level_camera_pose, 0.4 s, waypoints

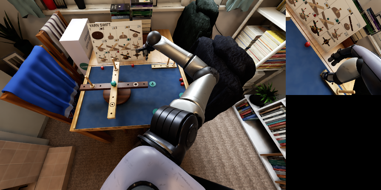R 19 468 577, -1 100 0, -22 0 98, 26, tips 12 20 105, 20 59 106, 6 59 105, -8 34 55. Base. Head -52 59. Camera 667, 0 86 51, 100 0 0
R505617394499600500478500598026t500500500i500500500m500500500r500500500 B500500500 E500500

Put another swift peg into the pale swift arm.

R539625412500600500508500600026
